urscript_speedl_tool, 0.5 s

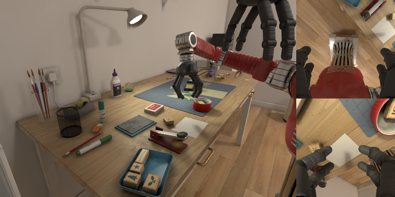R 177 273 734, 6 97 -25, 98 -1 20, 49, tips 18 -33 147, 18 33 147, -18 33 146, -18 -32 146. L 227 40 398, 0 100 0, -11 0 99, 126, tips 18 74 147, 18 -74 147, -18 -74 147, -18 74 147. Camera 384, 0 36 93, 100 1 0

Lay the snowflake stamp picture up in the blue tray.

speedl(in_tool([-0.066, -0.183, 0.067, -0.05, 0.00, -0.18]), a=5) # right
rq_move(155) # right
set_thumb([0.000, 0.000, 0.000]) # right
set_index([0.000, 0.000, 0.000]) # right
set_middle([0.000, 0.000, 0.000]) # right
set_ring([0.000, 0.000, 0.000]) # right
speedl(in_tool([0.000, 0.000, 0.000, 0.00, 0.00, 0.00]), a=5) # left
rq_move(0) # left
set_thumb([0.000, 0.000, 0.000]) # left
set_index([0.000, 0.000, 0.000]) # left
set_middle([0.000, 0.000, 0.000]) # left
set_ring([0.000, 0.000, 0.000]) # left
